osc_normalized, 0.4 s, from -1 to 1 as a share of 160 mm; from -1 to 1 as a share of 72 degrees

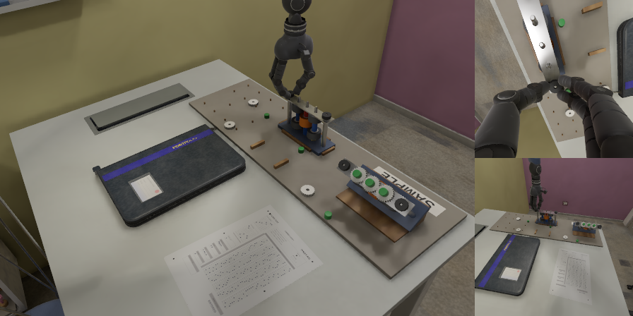R 731 -692 147, -1 2 -100, -49 87 2, 13, tips 0 -19 177, 15 17 178, -15 17 177. Base. Camera -230 -836 705, 72 25 -65, 27 -96 -7

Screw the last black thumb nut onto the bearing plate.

[-0.017, -0.001, -0.002, 0.002, -0.001, -0.575, 1.00, 0.000, 0.000, 0.000, 0.000, 0.000, 0.000, 0.000, 0.000, 0.000, 0.000, 0.000, 0.000]
